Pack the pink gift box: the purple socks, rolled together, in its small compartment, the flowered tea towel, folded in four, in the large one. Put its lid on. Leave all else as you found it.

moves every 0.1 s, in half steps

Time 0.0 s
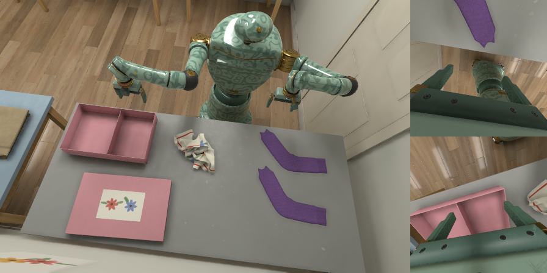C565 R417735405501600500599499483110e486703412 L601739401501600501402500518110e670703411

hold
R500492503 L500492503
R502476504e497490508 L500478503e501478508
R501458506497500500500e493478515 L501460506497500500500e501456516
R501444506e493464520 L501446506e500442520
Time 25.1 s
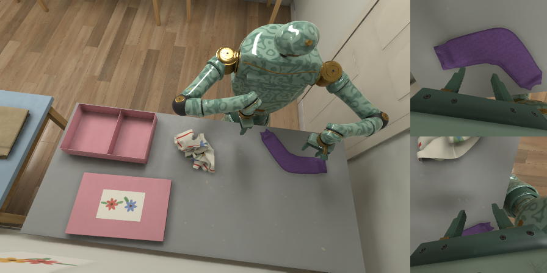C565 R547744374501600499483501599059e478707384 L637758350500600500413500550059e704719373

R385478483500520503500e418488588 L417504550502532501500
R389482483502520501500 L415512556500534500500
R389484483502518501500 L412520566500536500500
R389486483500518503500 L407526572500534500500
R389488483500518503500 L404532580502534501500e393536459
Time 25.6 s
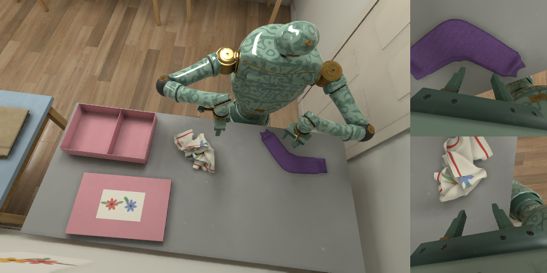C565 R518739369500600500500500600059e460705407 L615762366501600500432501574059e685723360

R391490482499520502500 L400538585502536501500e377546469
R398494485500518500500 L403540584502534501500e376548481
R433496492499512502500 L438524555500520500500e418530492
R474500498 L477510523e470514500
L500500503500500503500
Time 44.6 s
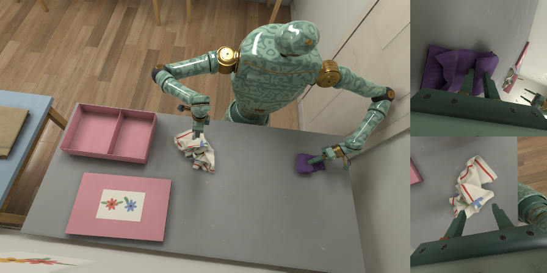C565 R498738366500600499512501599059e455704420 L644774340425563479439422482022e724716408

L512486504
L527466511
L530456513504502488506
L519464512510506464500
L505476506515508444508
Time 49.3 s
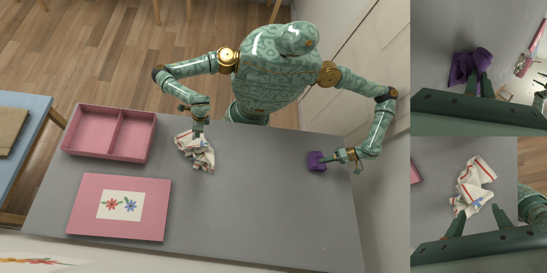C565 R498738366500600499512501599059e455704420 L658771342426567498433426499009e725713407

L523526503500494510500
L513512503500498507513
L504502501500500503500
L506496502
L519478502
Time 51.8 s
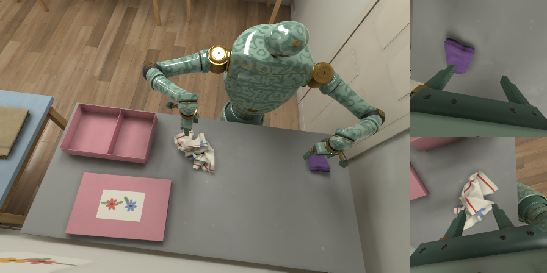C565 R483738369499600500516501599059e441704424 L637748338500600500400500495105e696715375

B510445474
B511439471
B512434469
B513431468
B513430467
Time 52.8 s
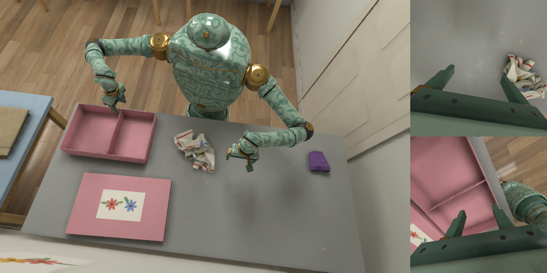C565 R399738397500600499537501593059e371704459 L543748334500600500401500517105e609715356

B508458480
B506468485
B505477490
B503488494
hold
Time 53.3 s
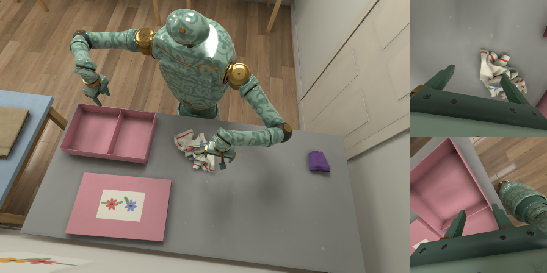C565 R380738406500600499542501591059e356704470 L521748335500600500402500522105e588715354

hold
hold
hold
hold
hold
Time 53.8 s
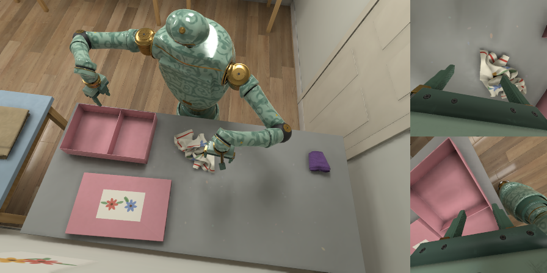C565 R381738406500600500542501591059e356704470 L521748335500600500402500522105e588715354

hold
hold
L509498502
L553500503500498500500
L604500506500496500500
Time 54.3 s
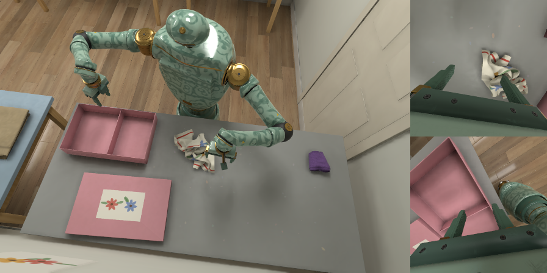C565 R381738406500600500542500591059e356704470 L526748335500600500402500521105e592714357

L632500508500494500500
L635498508500494500500
L631498507498494499500
L631498507498494499500
L634498506498494499500
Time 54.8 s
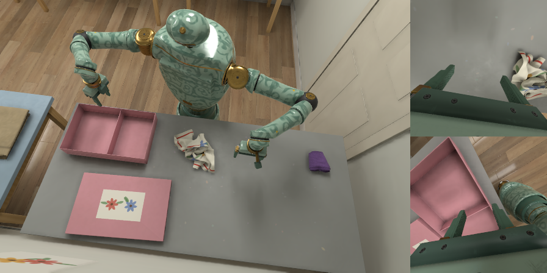C565 R381738406500600500542501591059e356704470 L560749337500600500401500516105e614694385

L634498506500494500500e525428599
L634498506500494500500e516456585
L635500508e510472573
L634500509500496497500e507482560
L632500508500494497500e505490546
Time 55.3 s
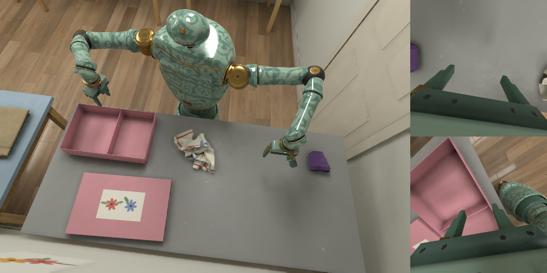C565 R381738406500600500542501591059e356705470 L594749339499600500401499511105e619682406

L632500508e505500534
L632504508501496498500e505508524
L630506508501494498500e504514511
L628510507500494497500
L626520506498494499500
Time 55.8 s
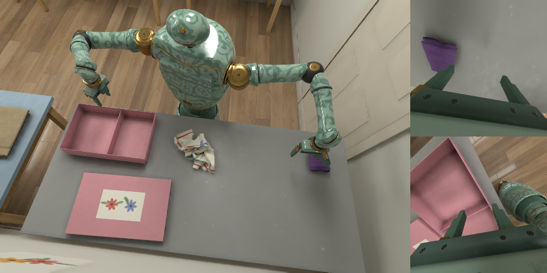C565 R381738406500600500542501591059e356704470 L629750341499600500400499506105e620684412

L626532506
L625542505501496498500
L616546506500496497500
L573530503500496497500
L526510499
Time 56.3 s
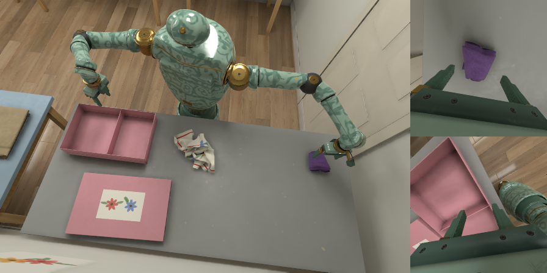C565 R381738406499600500542501591059e356704470 L658759343499600500400499502105e620692403

L500500497
L497500498
L498506499501500498503
L500532500
L502560501
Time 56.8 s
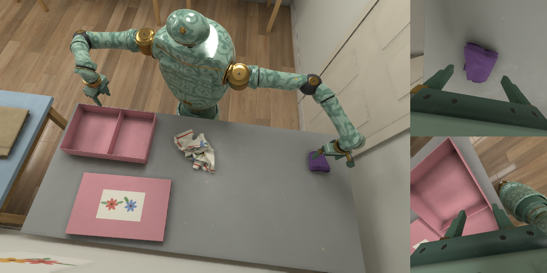C565 R381738406499600500542501591059e356704470 L658762342500600500400500502108e620692402

L502570501
L502566501
L502556501
L500546500498500499470
L500528500
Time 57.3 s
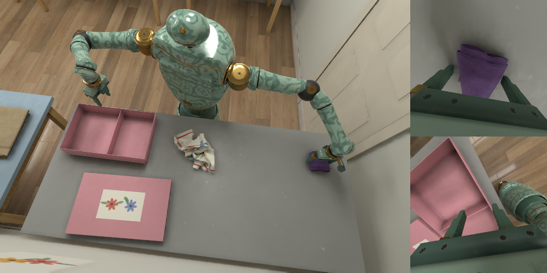C565 R381738406499600500542501591059e356704470 L658778343500600500400500502100e619697398

hold
hold
hold
L500500500
L500500500500500500490
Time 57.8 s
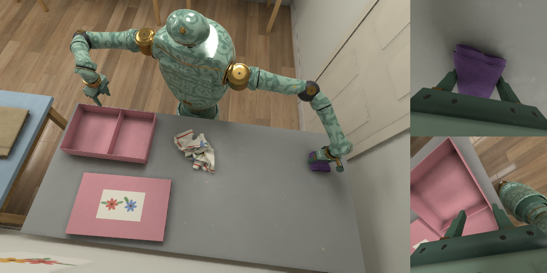C565 R381738406499600500542501591059e356704470 L658779343500600500400500502078e619697398

L499500502500500500490
L499500502500500500490
L500500500500500500490
L500498500500500500490
L500498500500500500490
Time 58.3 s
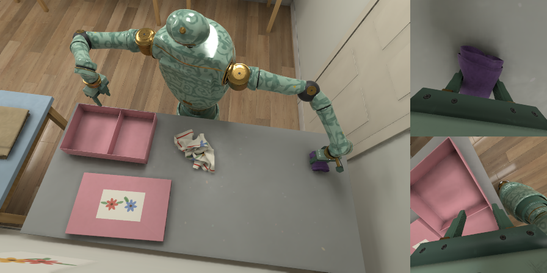C565 R381738406499600500542501591059e356704470 L658779343500600500400500502048e619697398

hold
L502500501500500500497
hold
hold
L500500500500500500490
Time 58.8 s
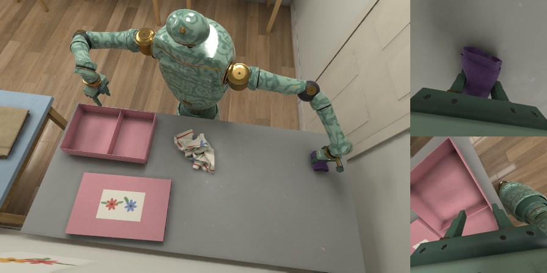C565 R381738406499600500542501591059e356704470 L658779343500600500400500502036e619697398

L500500500500500500490
L499500502500500500490
L499500502500500500490
L500500500500500500494
hold
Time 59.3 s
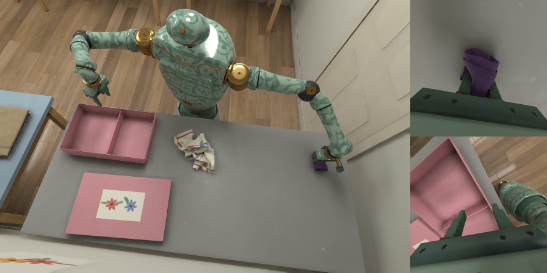C565 R381738406499600500542501591059e356704470 L658779343500600500400500502024e619697398

hold
hold
L502500501500500500490
L502500501500500500490
L500500500500500500490
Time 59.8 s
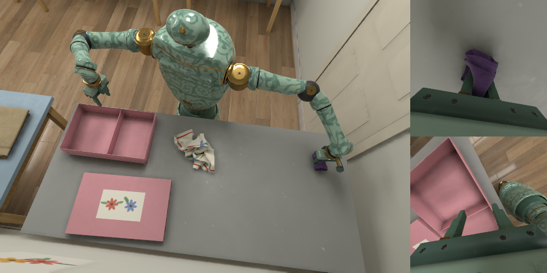C565 R381738406499600500542501591059e356704470 L658779343500600500400500502019e619697398

L500500500500500500490
L500500500500502500490
L500502500500502500490
L500502500500500500490
hold
hold
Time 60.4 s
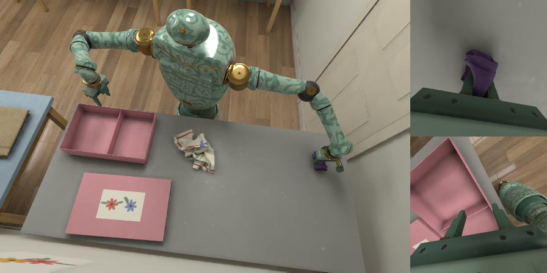C565 R381738406499600500542501591059e356704470 L658779343500600500400500502019e619697397

hold
L479460504499500502500e507486533
L460418507e509464557
L446398512e507456563
L436408511
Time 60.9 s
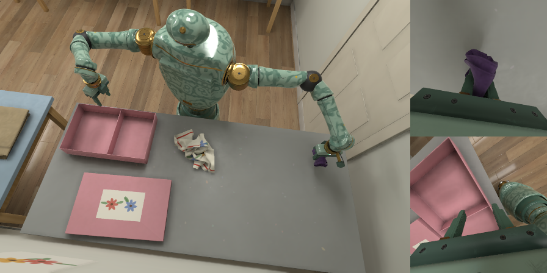C565 R381738406499600500542501591059e356704470 L650764344501600499400501502019e621691407

L428428508502502501500
L421444508
L410456506502502501500
L398464505500504503500
L384468500500506503500e493474512
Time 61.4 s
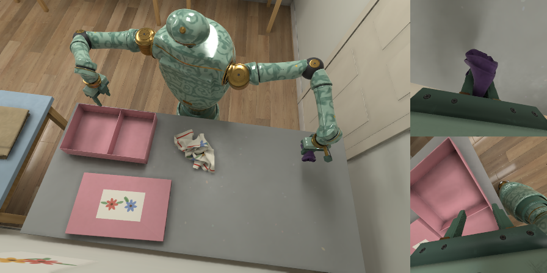C565 R381738406499600500542501591059e356704470 L627751345501600500400501504019e619681416

L374470497e495480504
L364472497502504501500e494482491
L356474498502504501500e494484475
L348478497500506503500e493488460
L344480497500506503500e492496444
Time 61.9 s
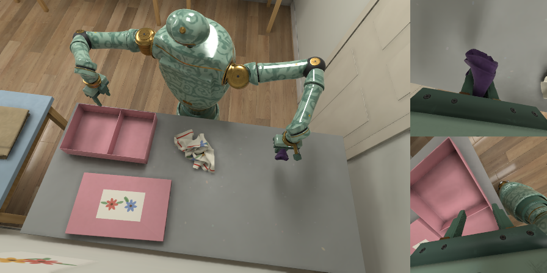C565 R381738406499600500542501591059e356704470 L591745344501600500400501507019e618677412

L341482497500506503500e491508426
L343486501e489524409
L361490504500504503500e487538405
L382492506500504503500e484560405
L394494510503504502500e479610396
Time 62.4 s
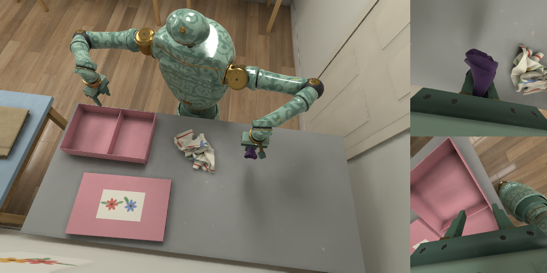C565 R381738406499600500542501591059e356704470 L556741345501600500401501510019e615684390

L409498511e461660390
L420500509e444654399
L422498506499504502500
L413496512
L390498519
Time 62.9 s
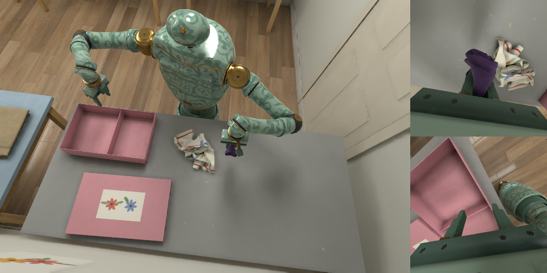C565 R381738406499600500542501591059e356704469 L533741347500600500401500512019e601713365

L368498525e393492406
L356498531e380466411
L352498536e373450423
L351498540e366442438
L351498540e357454454
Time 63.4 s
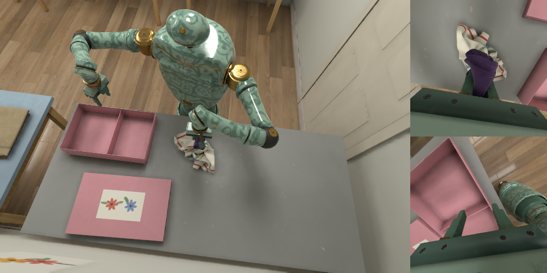C565 R381738406499600500542501591059e356704469 L496741355502600499401502512019e568704343

L351500540e349478470
L354502540502502504500e350494486
L357500539e353500501
L360500539e361502514
L364502537e369504526
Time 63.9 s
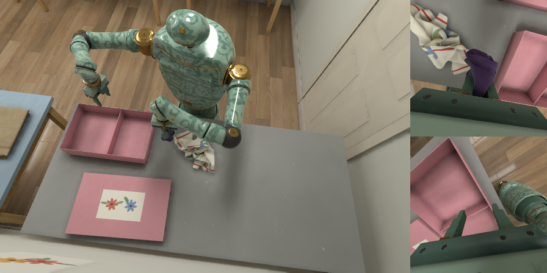C565 R381738406499600500542501591059e356705469 L459742365502600499401502513019e529699340

L372502533e379506536
L381502530e392510543
L389506526e401514548
L399514521e412518549
L405524516e423524552
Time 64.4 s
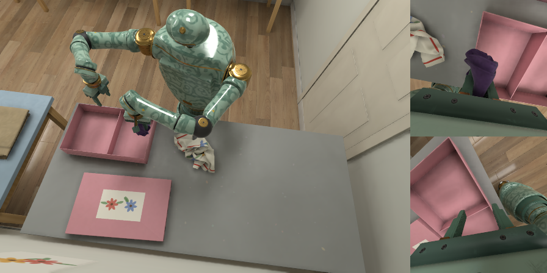C565 R381738406499600500542501591059e356704469 L430744371501600499401502513019e501701352

L413534512e432532553
L430536509e442534549
L461524505
L486508502
hold
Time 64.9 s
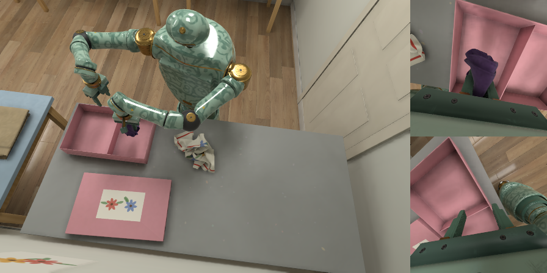C565 R381738406499600500542501591059e356704470 L418749373500600499401500513019e489706362

hold
hold
hold
hold
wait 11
L500506500
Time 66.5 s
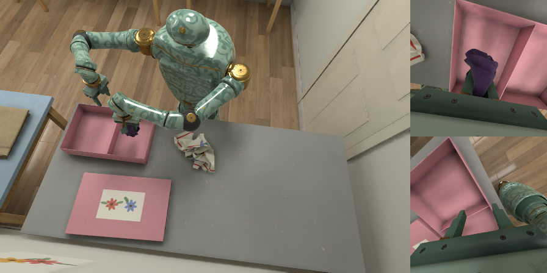C565 R381738406499600500542501591059e356704470 L418749373500600500401500513019e489706361

L500542500
L500580500
L497592500
L494584501
L492570501
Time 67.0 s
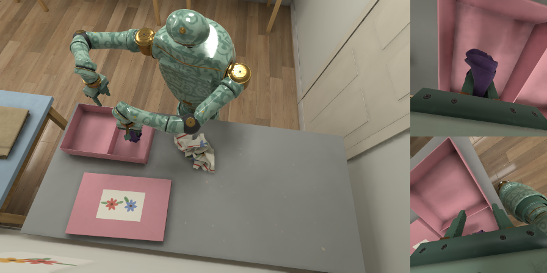C565 R381738406499600500542501591059e356704470 L417767373500600500401500513019e489717363

L488556503
L482544501500500500500
L479534504
L486518502
hold
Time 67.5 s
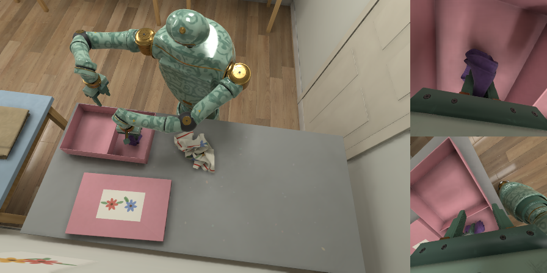C565 R381738406499600500542501591059e356704470 L413778373501600500401501512019e485722369

hold
hold
hold
hold
L500500500500500500533
L499500502
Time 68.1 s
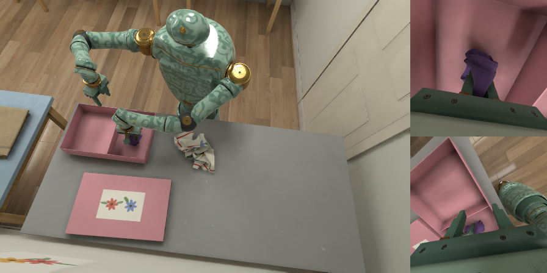C565 R381738406499600500542501591059e356704470 L413778373500600500401500512023e485722369

hold
hold
L502498501500500500540
L502498501500500500540
L500498500500500500518
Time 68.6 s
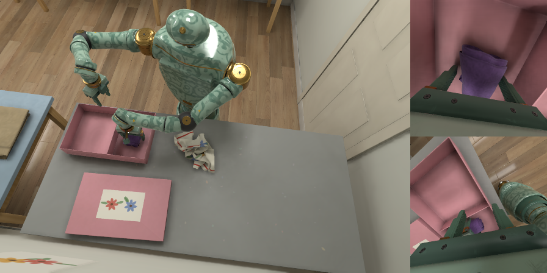C565 R381738406499600500542501591059e356704470 L413778373500600500401500512092e485722369

L500498500
hold
L502498501
L502496501
L502470501
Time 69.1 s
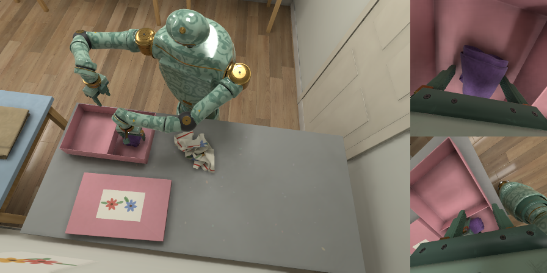C565 R381738406499600500542501591059e356704470 L413777373500600500401500512100e485722369

L500436500
L500406500
L502392501500500500489
L510404500
L521426499500500500479
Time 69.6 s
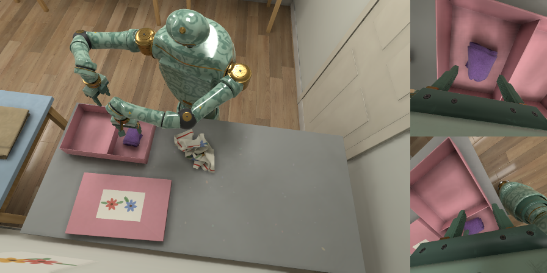C565 R381738406500600500542501591059e356704470 L414756373500600500401500512089e485710366

L544444496
L567452491500500500486
L591462489e574482436
L605472487e587486436
L579484492e564490456
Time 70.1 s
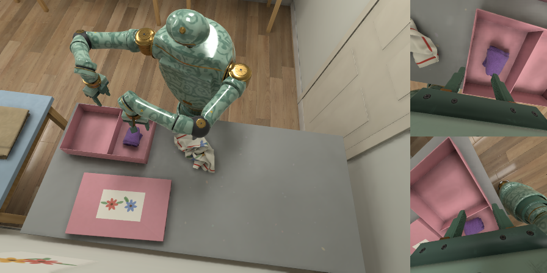C565 R381738406500600500542501591059e356704470 L432744371499600499401499512060e501703352

L537494498
L507500500
hold
hold
B499500508
